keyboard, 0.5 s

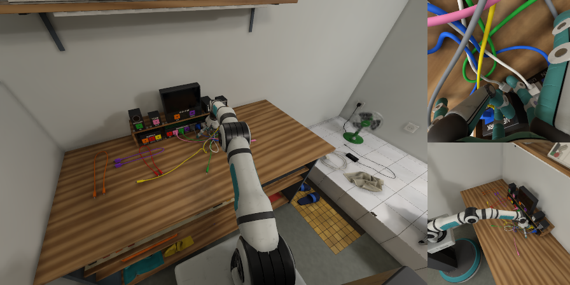R -11 723 903, -10 94 32, -29 -33 90, 36, tips 0 28 100, 112 -36 129, 21 9 147, -17 23 147, -111 -36 130. Base. Camera 735, 0 68 73, 100 0 0

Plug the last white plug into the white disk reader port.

> r4 middle -1 4 0
